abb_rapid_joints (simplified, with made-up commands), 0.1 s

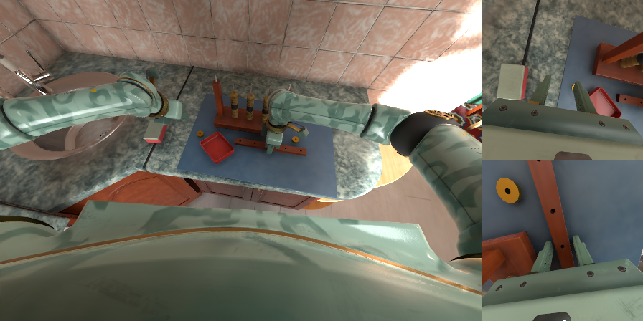R joints 68 24 -91 91 95 -96 15, 432 -84 23, -1 0 -100, -99 12 1, 40. L joints 65 59 -81 120 66 -81 -96, 474 249 121, 50 -5 -86, -11 -99 -1, 44. Torso joints 423. Base. Camera 101 4 559, 44 3 -90, 7 -100 0
T_ROB_R: MoveAbsJ [67.8,23.6,-90.6,90.9,95.4,-95.6,15.1], v10, fine, tool0;
T_ROB_R: g_MoveTo 39.5;
T_ROB_L: MoveAbsJ [65.4,59.3,-80.9,120.4,66.2,-80.7,-95.8], v10, fine, tool0;
T_ROB_L: g_MoveTo 44.4;
Set_torso [423.0];
Set_base [0.0,0.0,0.0];

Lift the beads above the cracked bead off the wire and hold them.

T_ROB_R: MoveAbsJ [68.4,24.0,-90.6,91.7,96.0,-96.0,15.6], v40, fine, tool0;
T_ROB_L: MoveAbsJ [65.4,59.4,-80.8,120.4,66.3,-80.2,-96.0], v10, fine, tool0;
T_ROB_L: g_MoveTo 38.4;
Set_base [0.1,0.1,0.0];
